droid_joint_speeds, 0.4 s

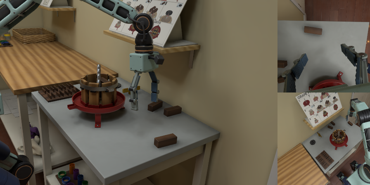R joints 22 45 -19 70 9 62 32, 539 -369 153, 0 -13 -99, -95 -32 4, 108. Torso joints 294. Base. Camera 19 -1106 550, 51 77 -37, 84 -54 5

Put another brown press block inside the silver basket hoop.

[0.15, 0.72, -0.14, -1.00, 0.17, 0.31, 0.78, 0.22, 0.000, 0.000, 0.000, 0.000]
